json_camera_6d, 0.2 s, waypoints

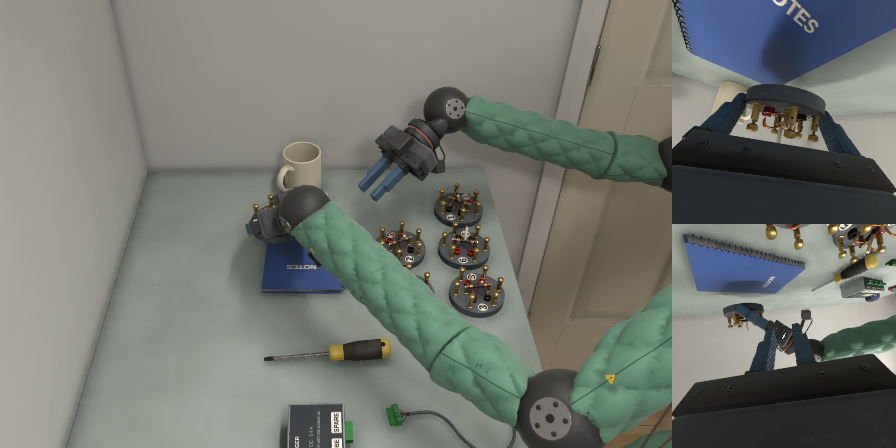R 65 -65 1326, -69 72 -10, 63 52 -58, 24. L -111 -6 1364, -30 6 95, -91 28 -31, 99. Camera 1769, 0 -76 -66
{"right": {"position": [0.065, -0.065, 1.326], "rotation": [0.363, 0.464, 0.808, 0.627, 0.520, -0.580], "gripper": 0.024}, "left": {"position": [-0.111, -0.006, 1.364], "rotation": [0.282, 0.959, 0.025, -0.911, 0.276, -0.308], "gripper": 0.099}}

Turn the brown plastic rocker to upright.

{"right": {"position": [0.065, -0.065, 1.326], "rotation": [0.369, 0.460, 0.808, 0.628, 0.517, -0.581], "gripper": 0.024}, "left": {"position": [-0.181, -0.026, 1.389], "rotation": [0.441, 0.891, 0.105, -0.753, 0.431, -0.496], "gripper": 0.088}}
